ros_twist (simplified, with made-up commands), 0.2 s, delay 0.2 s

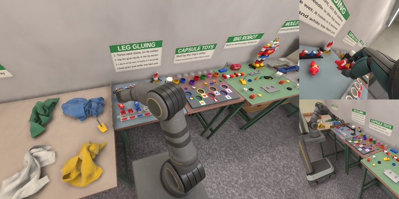R 547 25 926, 37 -34 -86, 37 -80 48, 9, tips 13 25 104, 14 55 105, 6 37 53. Base. Head -15 48. Camera 16 139 1442, 65 -17 -74, -26 -97 0

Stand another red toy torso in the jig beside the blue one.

twist: {linear: {x: -0.005, y: 0.003, z: 0.000}, angular: {x: -0.35, y: 0.19, z: 0.58}}
gripper: {position: 0.000}
thumb: {thumb_x: 0.000, thumb_y: 0.000, thumb_z: 0.000}
index: {index_x: 0.000, index_y: 0.000, index_z: 0.000}
middle: {middle_x: 0.000, middle_y: 0.000, middle_z: 0.000}
cmd_vel: {linear: {x: 0.000, y: 0.000}, angular: {z: 0.00}}
head: {pan: 0.00, tilt: 0.00}
